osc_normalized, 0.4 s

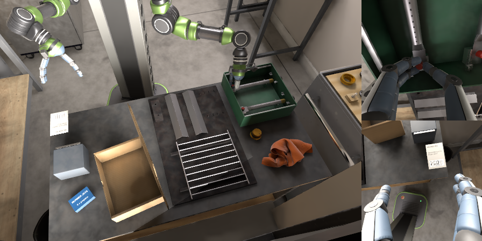R 372 -142 219, 48 13 -87, 26 -97 0, 126, tips 0 -75 146, 12 74 147, -12 74 147. L 268 609 73, 0 0 -100, 100 6 0, 2, tips 0 9 145, 12 -9 145, -12 -11 146. Base. Camera 1009 386 982, -50 -2 -86, -5 100 0

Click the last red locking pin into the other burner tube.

[0.000, 0.000, 0.000, 0.000, 0.000, 0.000, -1.00, 0.000, 0.000, 0.000, 0.000, 0.000, 0.000, 0.000, 0.000, 0.000, 0.007, 0.005, -0.017, 0.000, 0.000, 0.000, 1.00, 0.000, 0.000, 0.000, 0.000, 0.000, 0.000, 0.000, 0.007, -0.006, 0.000, 0.000, 0.000]
